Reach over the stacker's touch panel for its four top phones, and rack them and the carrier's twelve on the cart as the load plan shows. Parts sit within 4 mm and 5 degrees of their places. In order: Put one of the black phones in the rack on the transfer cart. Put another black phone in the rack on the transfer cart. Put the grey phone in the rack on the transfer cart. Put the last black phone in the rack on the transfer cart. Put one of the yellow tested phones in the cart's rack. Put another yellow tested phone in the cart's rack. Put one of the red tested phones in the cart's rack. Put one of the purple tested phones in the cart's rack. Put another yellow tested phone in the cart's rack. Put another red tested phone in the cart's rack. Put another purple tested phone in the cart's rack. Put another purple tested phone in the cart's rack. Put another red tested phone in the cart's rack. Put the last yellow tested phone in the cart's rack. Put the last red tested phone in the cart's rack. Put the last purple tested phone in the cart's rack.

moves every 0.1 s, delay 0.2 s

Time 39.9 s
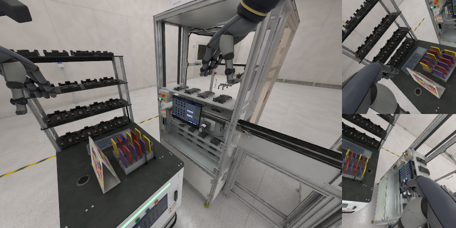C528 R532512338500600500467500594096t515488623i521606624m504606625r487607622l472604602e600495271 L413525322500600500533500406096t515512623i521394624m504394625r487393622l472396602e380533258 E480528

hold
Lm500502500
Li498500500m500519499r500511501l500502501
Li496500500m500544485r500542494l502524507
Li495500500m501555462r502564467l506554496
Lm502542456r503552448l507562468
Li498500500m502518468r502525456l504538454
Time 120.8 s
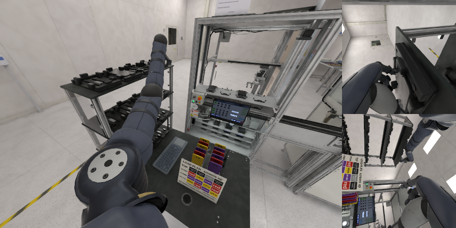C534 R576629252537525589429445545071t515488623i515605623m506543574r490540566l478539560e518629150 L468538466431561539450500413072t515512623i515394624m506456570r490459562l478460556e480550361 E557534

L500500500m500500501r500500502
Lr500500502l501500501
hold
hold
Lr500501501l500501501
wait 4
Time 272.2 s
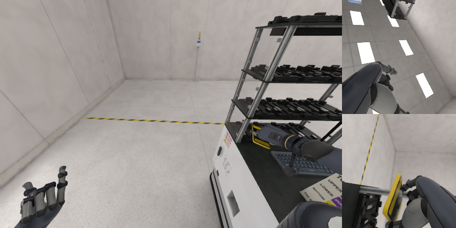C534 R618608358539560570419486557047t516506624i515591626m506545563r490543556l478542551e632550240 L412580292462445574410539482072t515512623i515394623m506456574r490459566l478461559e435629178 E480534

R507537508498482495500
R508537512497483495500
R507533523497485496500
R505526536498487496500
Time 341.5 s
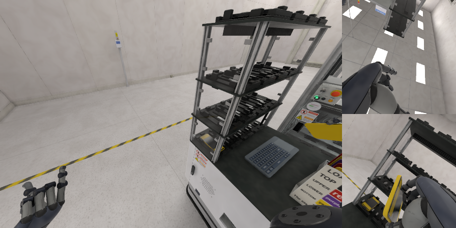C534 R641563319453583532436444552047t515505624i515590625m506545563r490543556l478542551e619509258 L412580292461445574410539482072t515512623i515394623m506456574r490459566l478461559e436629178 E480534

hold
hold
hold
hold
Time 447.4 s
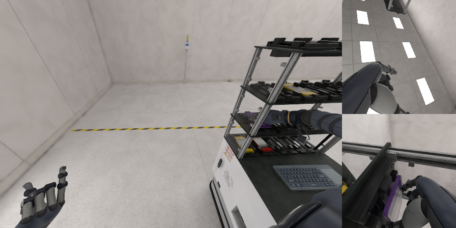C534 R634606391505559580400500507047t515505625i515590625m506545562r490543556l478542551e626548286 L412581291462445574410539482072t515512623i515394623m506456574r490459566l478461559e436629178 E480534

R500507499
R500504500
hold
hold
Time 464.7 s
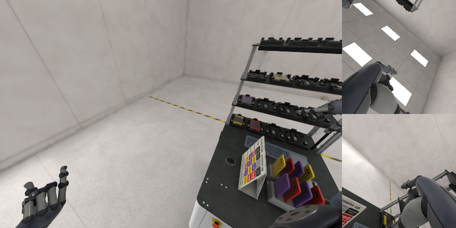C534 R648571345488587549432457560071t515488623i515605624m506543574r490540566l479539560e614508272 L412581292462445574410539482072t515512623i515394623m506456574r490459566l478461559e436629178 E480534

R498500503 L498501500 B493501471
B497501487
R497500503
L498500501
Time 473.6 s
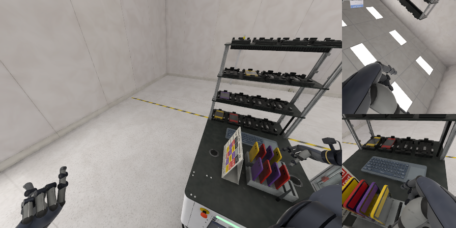C534 R656636347440579514541515590071t515488623i515605624m506543574r490540566l479539560e626546286 L412581292462445574410539482072t515512623i515394623m506456574r490459566l478461559e436629178 E480534

R485517501
R491509500
hold
R500500500
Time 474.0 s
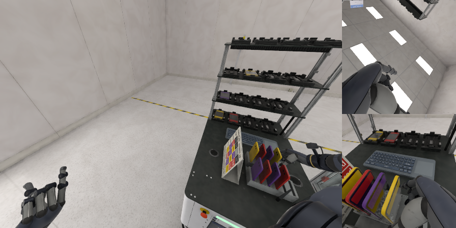C534 R649646348440579513541516590071t515488623i515605624m506543574r490540566l479539560e626549285 L412581292462445574410539482072t515512623i515394623m506456574r490459566l478461559e436629178 E480534

hold
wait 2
Rt500506501i500496501
Rt500514501i500489501
Rt500514501i500488501
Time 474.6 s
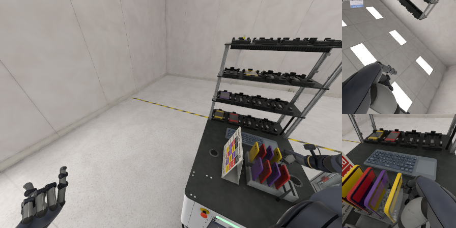C534 R648647348440579513541516590071t515488623i515605624m506543574r490540566l479539560e626550285 L412581292462445574410539482072t515512623i515394623m506456574r490459566l478461559e436629178 E480534

Rt500511501i500487501
Rt500497500i500495501
Rt500504501i500487502m500500498r500500498l500501498
Rt500515502i501478501m500500497r500500497l501500497
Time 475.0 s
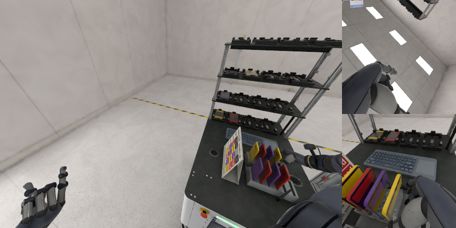C534 R648647348440579513541516590050t515503626i515594625m506543574r490540566l479539560e626550285 L412581292462445574410539482072t515512623i515394623m506456574r490459566l478461559e436629178 E480534

Rt501521502i501475501m500500497r500500497l501501497
Rt501517500i501475499m500500497r500500497l501501497
Rm500500497r500500497
Rm500500497r500500497l500500498
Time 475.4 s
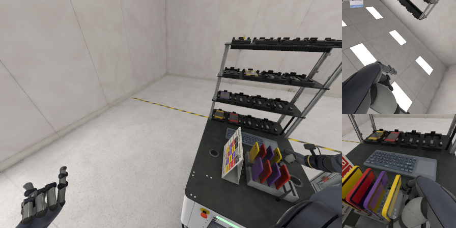C534 R648647348440579514541516590047t514505627i515592626m506543571r490540563l479540557e626550285 L412581292462445574410539482072t515512623i515394623m506456574r490459566l478461559e436629178 E480534

Rm500500497r500500497l500500498
Rm500500497r500500497l500500498
hold
Rm500500497r500501498l500501498
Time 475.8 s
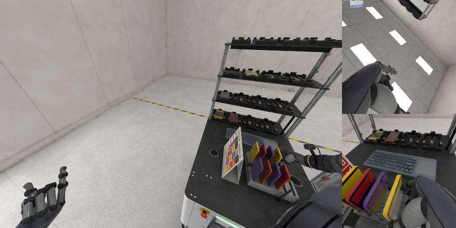C534 R648647349440579514541516590047t515506626i515592626m507543567r490540560l479540554e626550285 L412581292462445574410539482072t515512623i515394623m506456574r490459566l478461559e436629178 E480534

hold
R500499499500500500500
Rm500501499r499501499l500501499
R499499499
hold
R500499499500500500500m500501499r500501499
R500499499
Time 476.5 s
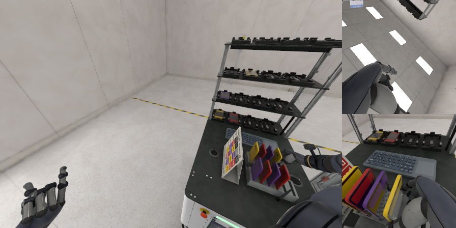C534 R648647349440579514541515590047t514505626i515591626m507544563r490541557l478542551e626550285 L412581292462445574410539482072t515512623i515394623m506456574r490459566l478461559e436629178 E480534

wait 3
Rt501509501i501487501
Rt500501500i500499500
Rt500499500i500501500
Rt500497500i500502500
Rt500496500i500503500
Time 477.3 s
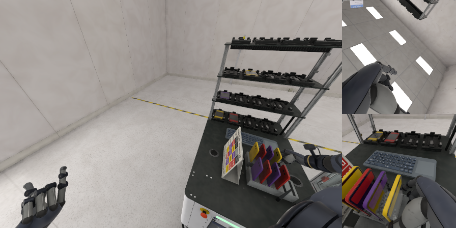C534 R648647349440579514541515590050t514504626i515593626m506545562r490542556l478542551e627550285 L412581292462445574410539482072t515512623i515394623m506456574r490459566l478461559e436629178 E480534

Rt500493499i500509499m500499502r500499502l500499501
Rt500491498i500511498m500499507r500499504l500498503
Rt501490497m500498507l501498506
Rt501492498i501503499m500499507r500499506l500499504
Rm500500505
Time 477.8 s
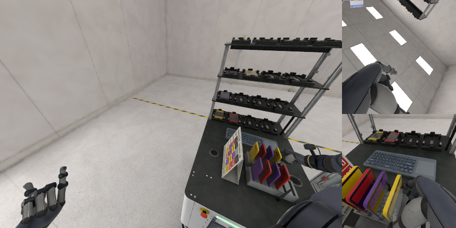C534 R649647349440579514541515590064t514495625i514604624m507544567r490541559l478541553e627550285 L412581292462445574410539482072t515512623i515394623m506456574r490459566l478461559e436629178 E480534

Rt500497499m500501504r500500504l500500502
Rr500500502
Rr500500502
Rm500500501l500500501
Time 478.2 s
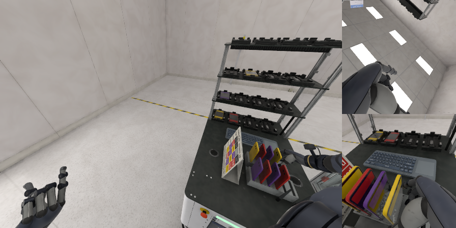C534 R649647349440579514541515590071t515489623i515605624m506544573r490540564l478540557e627550285 L412581292462445574410539482072t515512623i515394623m506456574r490459566l478461559e436629178 E480534

hold
Rl500500501
hold
hold
Rl501499501
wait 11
R502497499
R508490496499499500500
R515481494
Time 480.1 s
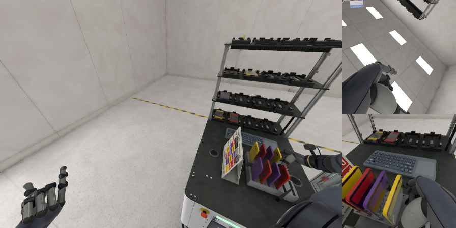C534 R649647349440579514541515590072t515488623i515605624m506544574r490540566l479539560e627550285 L412581292462445574410539482072t515512623i515394623m506456574r490459566l478461559e436629178 E480534

R519474493
R520473494500500501500
R519476495
R513483496
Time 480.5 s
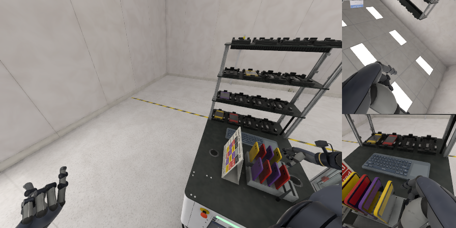C534 R655638346440579513541516590072t515488623i515605624m506544574r490540566l479539560e626547286 L412581292462445574410539482072t515512623i515394623m506456574r490459566l478461559e436629178 E480534

R506491498
hold
hold
hold
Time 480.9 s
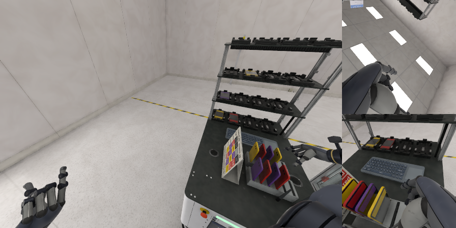C534 R660632345440579513541516590072t515488623i515605624m506544574r490540566l479539560e626545286 L412581292462445574410539482072t515512623i515394623m506456574r490459566l478461559e436629178 E480534

hold
hold
hold
R500500500
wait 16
R492511503
R484521505501501500500
R480526506
R481525506500501499500
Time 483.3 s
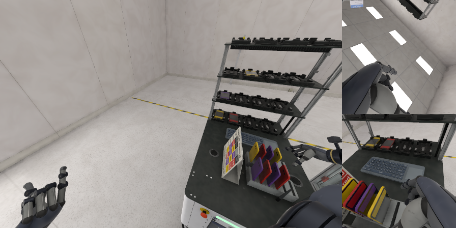C534 R659634346440579513541516590072t515488623i515605624m506544574r490540566l479539560e626545286 L412581292462445574410539482072t515512623i515394623m506456574r490459566l478461559e436629178 E480534

R482523504
R485518502
R491510500
hold
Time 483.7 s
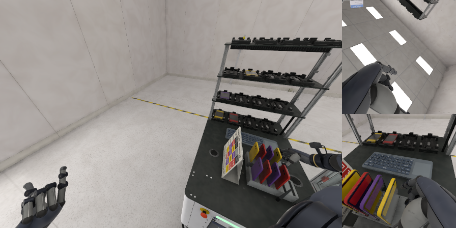C534 R651644348440579514542515590072t515488623i515605624m506544574r490540566l479539560e626549285 L412581292462445574410539482072t515512623i515394623m506456574r490459566l478461559e436629178 E480534

hold
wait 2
Rt500502501i500498501
Rt500515502i500485502
Rt500517502i500483502
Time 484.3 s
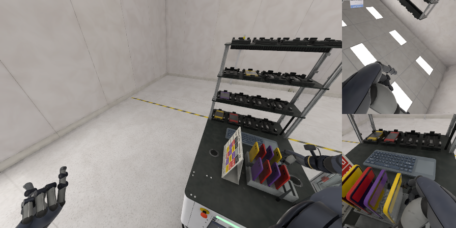C534 R648647348441579514542515590072t515488623i515605624m506544574r490540566l479539560e627549285 L412581292462445574410539482072t515512623i515394623m506456574r490459566l478461559e436629178 E480534

Ri500486500
Rt500509499i500503500
Rt500509499
Rt500503500i500490501
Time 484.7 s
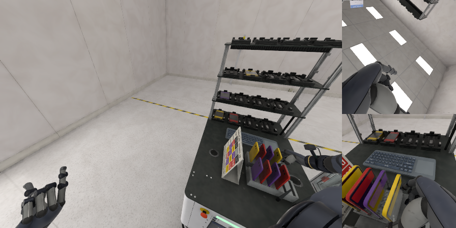C534 R648647348441579514542515590050t515504625i515594625m506544574r490540566l479539560e626549285 L412581292462445574410539482072t515512623i515394623m506456574r490459566l478461559e436629178 E480534

Rt500510500i500478500m500500497r500500498l500500498
Rt501519499i501469499r500500497
Rt502524498m500500497l501500497
Rt502526497m500500497r500500497l501501497
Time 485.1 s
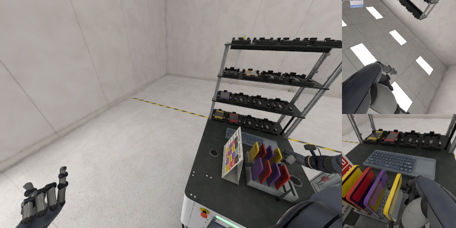C534 R649647348441579514542515590047t515507625i515594625m506544574r490540566l479539559e627549285 L412581292462445574410539482072t515512623i515394623m506456574r490459566l478461559e436629178 E480534

Rm500500497r500500497
Rm500500497r500500497l500500498
Ri502472499m500500497r500500497l500500498
hold
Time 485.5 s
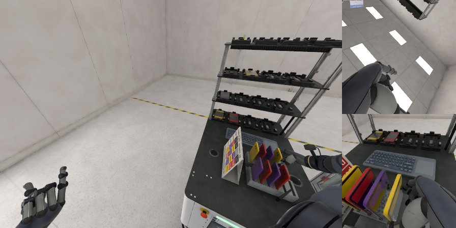C534 R648647348441579514542515590045t514508625i515593625m507544569r490540562l479540556e626549285 L412581292462445574410539482072t515512623i515394623m506456574r490459566l478461559e436629178 E480534

R499494499t502524497m500500497r500501497l500501498
R499480499
R500465499m500500497l500501498
R500456499
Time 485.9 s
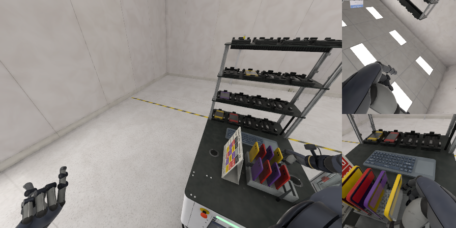C534 R648645348440579514542515589045t514508624i515593625m507544566r490540558l479540553e626549285 L412581292462445574410539482072t515512623i515394623m506456574r490459566l478461559e436629178 E480534

R499454499m500501498r499501499l500501499
R499454499
R500454500
R499454499502498500500r500502499
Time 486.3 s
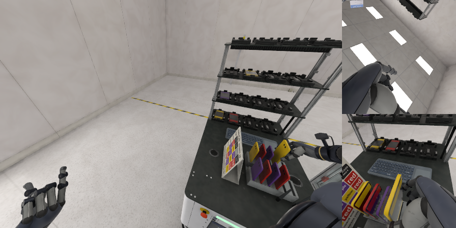C534 R649627348441579514542515589046t514508624i515593625m507545563r490541557l478541551e623534287 L412581292461445574410539482072t515512623i515394623m506456574r490459566l478461559e436629178 E480534

R496456497504496498500
R493463494507492494500e490473492
R491472492510490492500e493478487
R489482491512488492500e499486483
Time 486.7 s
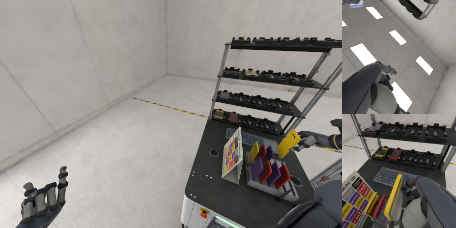C534 R648609347442580515539510592046t514508624i515593625m507545563r490543556l478542551e617520286 L412581292461445574410539482072t515512623i515394623m506456574r490459566l478461559e436629178 E480534

R489490490513488491500e502491481
R489493490513488491500
R489493491512488491500
R489493492512487491500
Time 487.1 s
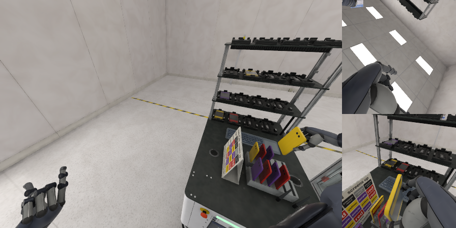C534 R643602343451584521523489597046t514508624i515593625m507545563r490543556l478542551e616513279 L412581292462445574410539482072t515512623i515394623m506456574r490459566l478461559e436629178 E480534

R488494493512487492500
R488494493513487492500
R489494493513488492500
R490494493512488492500t503524498
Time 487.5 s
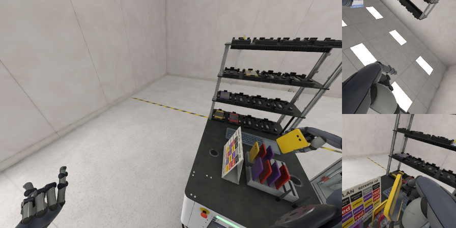C534 R639599341457586528502470595046t515508624i515593625m507545563r490543556l478542551e618511272 L412581292462445574410539482072t515512623i515394623m506456574r490459566l478461559e436629178 E480534

R489494494512487492500
R489494496513487492500
R489495496513487492500
R490496496512487492500t502526497i501474498
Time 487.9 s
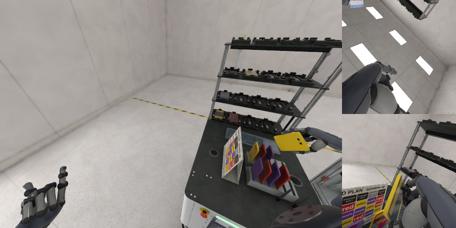C534 R634597338462585537480454586047t516507625i515592626m507545563r490543556l478542551e619512266 L412581292462445574410539482072t515512623i515394623m506456574r490459566l478461559e436629178 E480534

R490496497512487492500
R489496498512487493500t501525498
R489497499512487493500
R490497500512487492500
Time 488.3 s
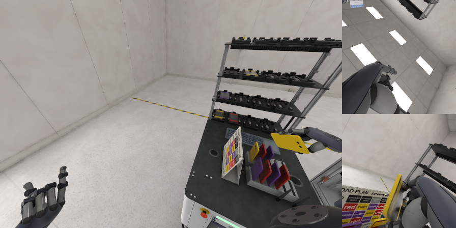C534 R630595337465582545458443571047t516506625i515591625m507545563r490543556l478542551e621514263 L412581292462445574410539482072t515512623i515394623m506456574r490459566l478461559e436629178 E480534

R490497501512487492500
R490497502512486493500
R490498502511487493500
R492498502510489494500t499526497i502476499
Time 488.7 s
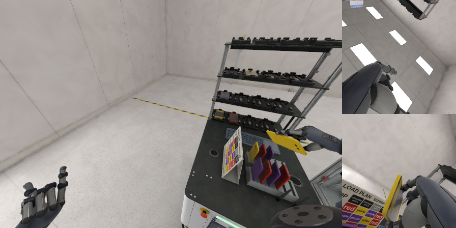C534 R626594338464577553440438550047t516505625i515590625m507545563r490543556l478542551e623517262 L412581292462445574410539482072t515512623i515394623m506456574r490459566l478461559e436629178 E480534

R494498501507492496500
R497499500504496498500
hold
hold
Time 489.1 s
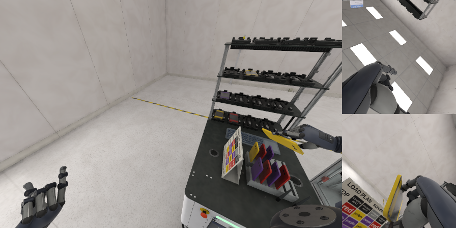C534 R623593339462573557429438532047t515506624i515591625m507545563r490543556l478542551e625520262 L412581292462445574410539482072t515512623i515394623m506456574r490459566l478461559e436629178 E480534

hold
hold
hold
hold
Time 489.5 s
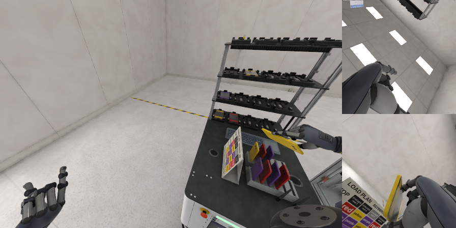C534 R623594339462573557428438532047t515506624i515591625m507545563r490543556l478542551e625520262 L412581292462445574410539482072t515512623i515394623m506456574r490459566l478461559e436629178 E480534

hold
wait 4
B499500500
B495500502
B487500506
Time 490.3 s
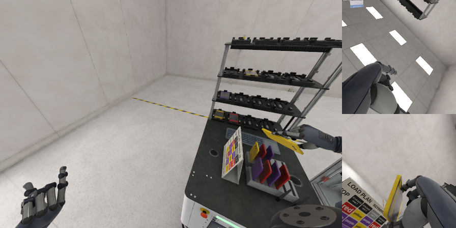C534 R623594339462573557429438532047t515506624i515591625m507545563r490543556l478542551e625520262 L412581292462445574410539482072t515512623i515394623m506456574r490459566l478461559e436629178 E480534

B478500512
B469499521
R500498496 B461498528
R499498499 B454498532
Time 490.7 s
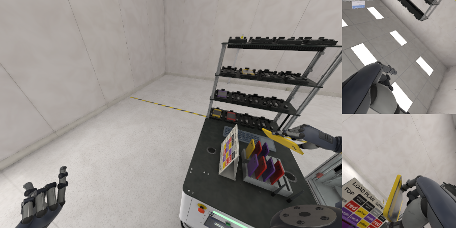C535 R623594338462573557428438532047t515506624i515591625m507545563r490543556l478542551e624520262 L412581291462445574410539482072t515512623i515394623m506456574r490459566l478461559e435629179 E480534

L499500498 B447497532
B441496533
B436496533
B433496531
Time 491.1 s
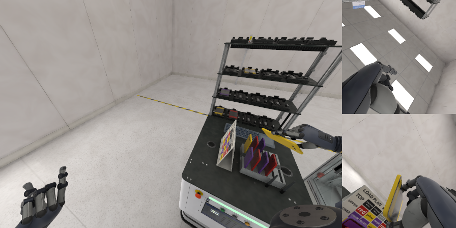C535 R623593339462573557428438532047t515506624i515591625m507545563r490543556l478542551e625520263 L412581291461445574410539482072t515512623i515394623m506456574r490459566l478461559e435629181 E480534

B430495531
B429495531
B428495528
B429496524
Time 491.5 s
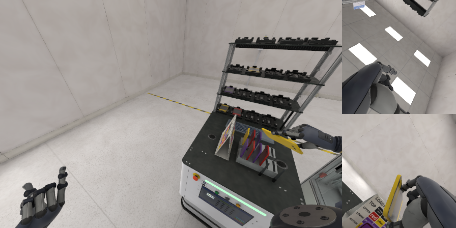C534 R623593339462573557428438532047t515506624i515591625m507545563r490543556l478542551e624520264 L412581291462445574410539482072t515512623i515394623m506456574r490459566l478461559e434629182 E480534

B431496522
B435497521
B439497520
R499500501 B445497518
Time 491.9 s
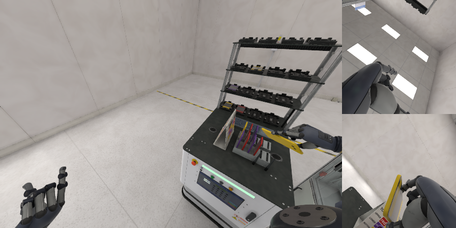C534 R622593339462573557429438532047t515506624i515591625m507545563r490543556l478542551e624520265 L412581291462445574410539482072t515512623i515394623m506456574r490459566l478461559e434629182 E480534

R500500500 B451497516
L500500502 B458498512
B465498508
B474498505
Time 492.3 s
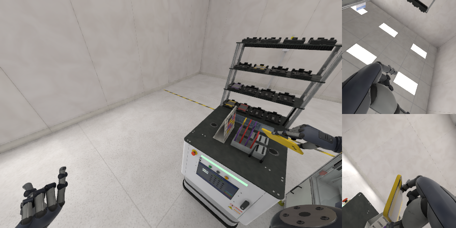C534 R623593339462573557429438532047t515506624i515591625m507545563r490543556l478542551e624520264 L412581291462445574410539482072t515512623i515394623m506456574r490459566l478461559e435629181 E480534

B483498501
B492499497
B501499498
R499500502 B511499503
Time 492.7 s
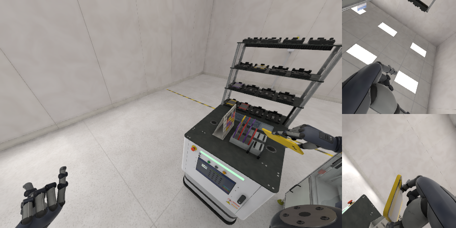C534 R623593339462573557429438532047t515506624i515591625m507545563r490543556l478542551e624520263 L412581292462445574410539482072t515512623i515394623m506456574r490459566l478461559e436629179 E480534

Rt502525498 B521499510
L498502503 B530499517
B539500523
R497500504 B547501526
